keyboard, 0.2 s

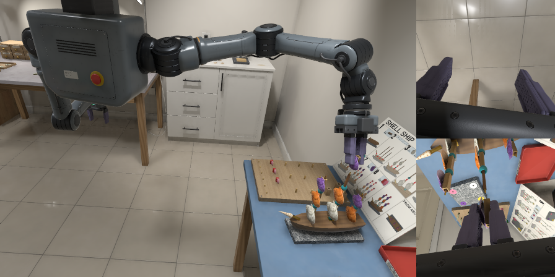R 426 380 564, 3 88 -47, 100 0 7, 16. L -621 720 1369, 0 100 0, -97 0 25, 94. Base. Camera 1430, 3 51 86, 100 -6 0

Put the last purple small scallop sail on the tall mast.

R> f3 x16
